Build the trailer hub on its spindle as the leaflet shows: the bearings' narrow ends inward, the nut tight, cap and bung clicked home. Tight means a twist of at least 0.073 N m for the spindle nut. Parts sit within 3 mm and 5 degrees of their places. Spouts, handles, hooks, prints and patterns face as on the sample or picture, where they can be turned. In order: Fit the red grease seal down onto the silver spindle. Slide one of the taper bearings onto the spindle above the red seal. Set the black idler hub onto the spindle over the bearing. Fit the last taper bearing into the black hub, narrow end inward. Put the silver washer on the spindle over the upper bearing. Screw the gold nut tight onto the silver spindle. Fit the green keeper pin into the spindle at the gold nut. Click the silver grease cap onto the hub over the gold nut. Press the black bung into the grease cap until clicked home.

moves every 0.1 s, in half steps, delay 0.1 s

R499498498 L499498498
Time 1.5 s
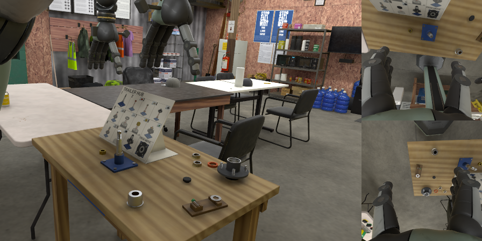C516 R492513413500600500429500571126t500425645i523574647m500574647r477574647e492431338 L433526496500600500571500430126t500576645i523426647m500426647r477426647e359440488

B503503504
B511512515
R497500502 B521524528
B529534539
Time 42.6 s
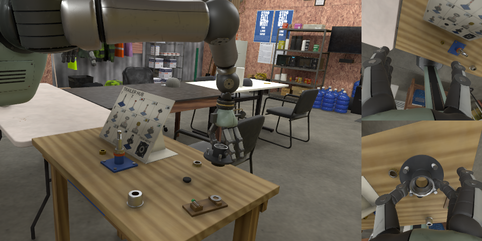C516 R535587482500600500559500419042t500470644i523578644m500529647r477587641e515488416 L395526543500600500586500449126t500576645i523426647m500426647r477426647e324440517

R415452511500498500500
R414452509500496500500e492472512
R414452509e490468517
R414452509501496502500e489472520
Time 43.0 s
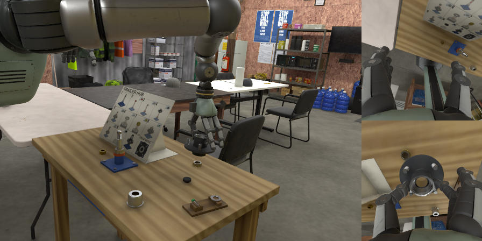C516 R517580484501600500561499420042t500470644i523578644m500529647r477587641e515484415 L395526543500600500586500449126t500576645i523426647m500426647r477426647e324440517

R414454509e484462524
R414456509501496502500e481460528
R416454508500496500500e480466530
R415456506500496500500e482474529
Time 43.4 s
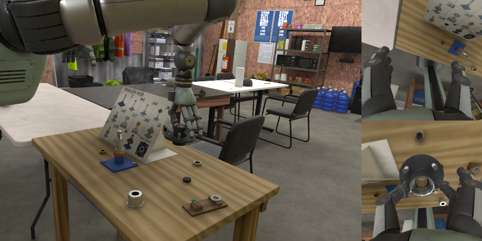C516 R499572486500600500563500422042t500470644i523578644m500529647r477587641e512476418 L395526543500600500586500449126t500576645i523426647m500426647r477426647e324440517

R414458507500496500500e476468534
R412462508501496502500e470460537
R414466509e469468540
R412470508500498500500e471480543
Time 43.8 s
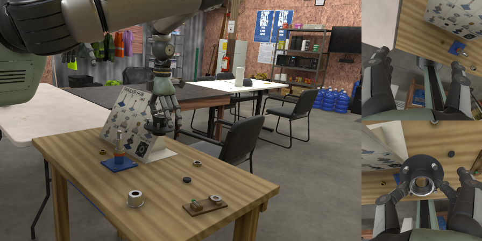C516 R480565488500600500565500424042t500470644i523578644m500529647r477587641e507469425 L395526543500600500586500449126t500576645i523426647m500426647r477426647e324440517

R410474508500496500500e469486548
R409478507e468488547
R410482508501498502500e464490548
R416486508e462494549
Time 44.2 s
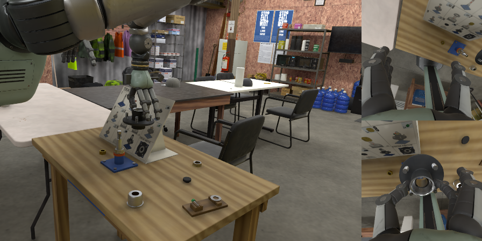C516 R461562491501600500566500425042t500470644i523578644m500529647r477587641e501466434 L395526543500600500586500449126t500576645i523426647m500426647r477426647e324440517

R434488504501498502500e468496538
R461490500e479498522
R482490499e488498512
Re495498504
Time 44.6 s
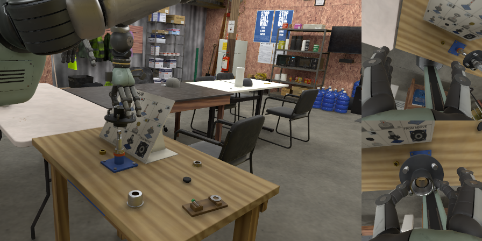C516 R447561492500600500567500426042t500470644i523578644m500529647r477587641e495465442 L394526544500600500586500449126t500576645i523426647m500426647r477426647e324440517

hold
hold
hold
hold
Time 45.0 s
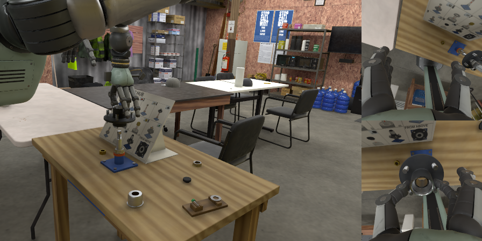C516 R447561492500600500567500426042t500470644i523578644m500529647r477587641e495465443 L395526543500600500586500449126t500576645i523426647m500426647r477426647e324440517

R498490496
hold
hold
hold
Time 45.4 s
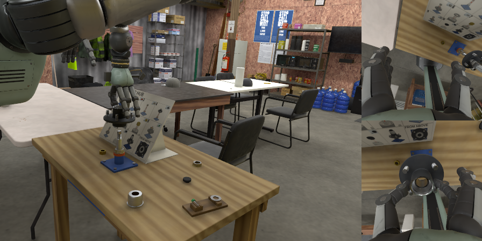C516 R447562492500600500567500426042t500470644i523578644m500529647r477587641e495465442 L394526543500600500586500449126t500576645i523426647m500426647r477426647e324440517

R499504498499502498500
R499520498498506496500
R498536496
R499542498
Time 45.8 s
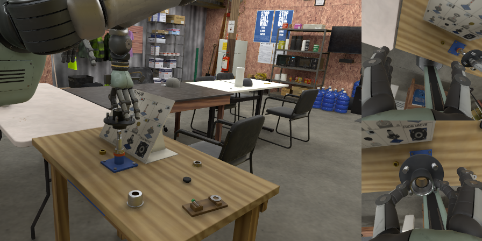C516 R447565492501600499566499425042t500470644i523578644m500529647r477587641e494467444 L394526543500600500586500449126t500576645i523426647m500426647r477426647e324440517

R498546496500500500500
R498544496e493532518
R498540496e492528517
R497534499e493526514
